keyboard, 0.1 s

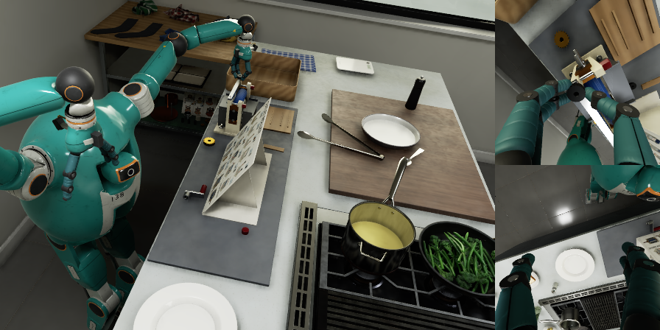R -296 673 761, 0 100 0, 43 0 90, 126, tips 0 -75 146, 12 74 147, -12 74 147. L 59 869 1717, -1 100 1, 67 1 -74, 16, tips 0 17 145, 12 -17 146, -12 -16 146. Base. Camera 1078, 6 62 78, 99 -10 0

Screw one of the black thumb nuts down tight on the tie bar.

L> e12 x15
